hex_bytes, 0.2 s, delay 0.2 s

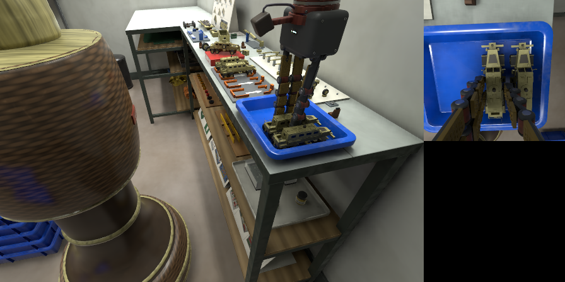R 150 222 358, 1 100 0, 23 0 -97, 29. Base. Camera 1052, -2 62 78, 100 4 0

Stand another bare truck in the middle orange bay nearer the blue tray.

800800800800800800DD1800800800
